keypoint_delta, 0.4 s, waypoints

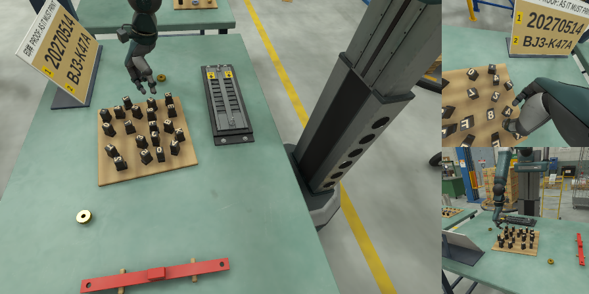R -189 471 548, 29 86 -41, -73 48 49, 20, tips 15 23 124, 16 71 125, 6 44 74. Base. Camera 555, 3 80 60, 100 -4 0

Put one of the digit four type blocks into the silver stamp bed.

R502528501501497494495501500t500500500i500500500m500500501
